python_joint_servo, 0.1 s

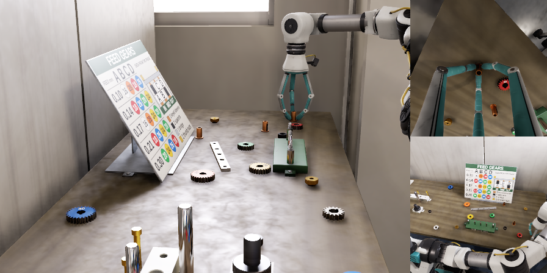R joints 35 119 -36 72 -60 86 49, 390 -715 910, 0 0 -100, -14 99 0, 18, tips 0 -14 200, 13 8 200, -14 8 200. Torso joints 156. Base. Camera 429 957 1324, 14 -95 -28, -99 -15 -1
arm.servo_j([0.618, 2.084, -0.630, 1.255, -1.042, 1.507, 0.854])
arm.gripper.move(0.018)
arm.move_thumb(0.000, -0.014, 0.200)
arm.move_index(0.013, 0.008, 0.200)
arm.move_middle(-0.014, 0.008, 0.200)
torso.move(0.156)
base.move(0.000, 0.000, 0.000)

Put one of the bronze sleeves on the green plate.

arm.gripper.move(0.000)
arm.move_thumb(0.000, -0.008, 0.200)
arm.move_index(0.008, 0.005, 0.200)
arm.move_middle(-0.009, 0.005, 0.200)
